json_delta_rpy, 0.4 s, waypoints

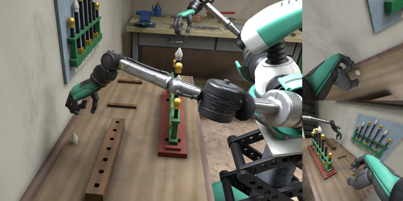R 426 -394 280, 2 42 -91, 84 49 24, 24, tips 15 27 124, 24 66 125, 6 66 125, -10 40 66, -21 39 60. L 761 177 142, 2 -11 -99, -99 -14 0, 37, tips 14 -21 125, 24 -73 126, 6 -73 125, -10 -40 66, -21 -39 60. Base. Camera 497 935 615, 5 -88 -48, -100 -8 5

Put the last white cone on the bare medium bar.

{"right": {"position": {"x": 0.2, "y": 0.0, "z": -0.3}, "rotation": {"roll": 0.0, "pitch": 0.1, "yaw": 0.0}, "thumb": {"thumb_x": 0.2, "thumb_y": 0.6, "thumb_z": -0.6}, "index": {"index_x": 0.0, "index_y": -0.6, "index_z": 0.0}, "middle": {"middle_x": 0.0, "middle_y": 0.6, "middle_z": 0.9}, "ring": {"ring_x": 0.0, "ring_y": 0.0, "ring_z": 0.1}, "little": {"little_x": 0.2, "little_y": 0.0, "little_z": -0.8}}, "left": {"position": {"x": 40.0, "y": 21.8, "z": -70.0}, "rotation": {"roll": -0.8, "pitch": -0.4, "yaw": 2.2}, "thumb": {"thumb_x": 0.1, "thumb_y": 0.0, "thumb_z": 0.0}, "index": {"index_x": 0.0, "index_y": 0.5, "index_z": 0.2}, "little": {"little_x": -0.6, "little_y": -0.3, "little_z": -0.6}}, "base": {"forward": 0.1, "left": 0.0, "turn_left": 0.0}}
